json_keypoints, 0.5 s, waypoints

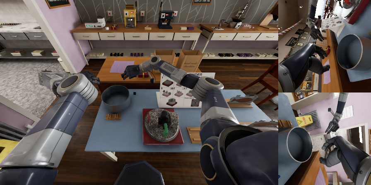R 668 -50 255, 52 37 -77, -24 93 28, 30, tips 15 24 124, 23 69 125, 6 69 126, -10 40 66, -21 39 59. L 659 180 256, 55 -32 -77, 16 95 -28, 30, tips 15 -25 124, 23 -70 126, 6 -69 125, -10 -40 66, -22 -39 59. Base. Camera 113 -17 686, 66 -15 -73, -21 -98 0
{"right": {"points": [606.0, -93.7, 348.2, 674.1, -73.1, 248.4, 662.3, -26.5, 262.5], "thumb": [15.0, 24.2, 124.3], "index": [23.5, 69.4, 125.2], "middle": [6.1, 69.2, 125.6], "ring": [-9.8, 40.1, 65.9], "little": [-21.4, 39.4, 59.2]}, "left": {"points": [592.3, 218.2, 348.3, 662.8, 203.6, 249.1, 654.9, 156.5, 262.9], "thumb": [14.7, -24.7, 124.3], "index": [23.4, -69.6, 125.6], "middle": [5.9, -69.3, 125.4], "ring": [-9.7, -40.1, 66.0], "little": [-21.6, -39.2, 59.5]}, "base": [0.0, 0.0, 0.000]}

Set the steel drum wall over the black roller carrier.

{"right": {"points": [606.3, -94.1, 218.2, 674.5, -73.4, 118.4, 662.6, -26.9, 132.5], "thumb": [14.9, 24.1, 124.6], "index": [23.4, 69.2, 125.5], "middle": [6.1, 68.6, 125.1], "ring": [-9.8, 40.4, 65.7], "little": [-21.2, 39.4, 59.3]}, "left": {"points": [593.5, 219.6, 218.1, 663.5, 204.8, 118.7, 655.9, 157.4, 132.9], "thumb": [15.0, -25.1, 124.1], "index": [23.4, -70.3, 125.1], "middle": [6.4, -69.0, 125.2], "ring": [-10.2, -40.1, 66.0], "little": [-21.0, -39.1, 59.8]}}
